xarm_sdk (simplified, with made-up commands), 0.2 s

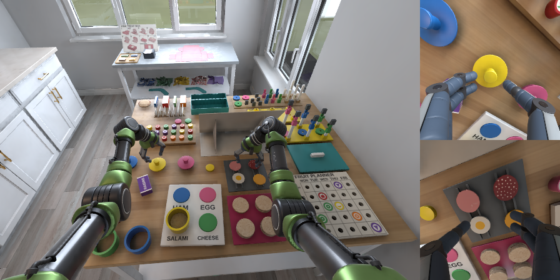R 690 -211 955, -1 1 -100, -20 -98 0, 69, tips 0 -44 145, 12 43 146, -12 43 146. L 758 244 941, 1 -1 -100, 51 -86 1, 44, tips 0 31 145, 12 -30 146, -12 -30 146. Base. Camera 118 -4 1691, 70 -3 -71, -5 -100 0
right.set_servo_cartesian([690.1, -210.8, 954.9, -179.8, 0.6, -11.6])
right.set_gripper_position(467)
right.move_thumb(0.0, -43.6, 145.1)
right.move_index(11.5, 42.5, 146.4)
right.move_middle(-11.5, 43.1, 146.1)
left.set_servo_cartesian([758.1, 243.8, 941.4, 179.5, -0.3, 30.9])
left.set_gripper_position(298)
left.move_thumb(0.0, 31.3, 145.2)
left.move_index(11.5, -30.2, 146.2)
left.move_middle(-11.5, -29.7, 146.4)
base.move(0.0, 0.0, 0.0)

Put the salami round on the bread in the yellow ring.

right.set_servo_cartesian([721.7, -252.5, 948.8, -180.2, 0.2, -12.6])
right.set_gripper_position(465)
right.move_thumb(0.0, -43.8, 145.1)
right.move_index(11.5, 41.9, 146.4)
right.move_middle(-11.5, 42.8, 146.1)
left.set_servo_cartesian([758.0, 243.7, 941.5, 179.5, -0.3, 30.9])
left.set_gripper_position(297)
left.move_thumb(0.0, 31.4, 145.1)
left.move_index(11.5, -30.5, 146.4)
left.move_middle(-11.5, -29.7, 146.3)
base.move(-0.1, -0.2, 0.0)
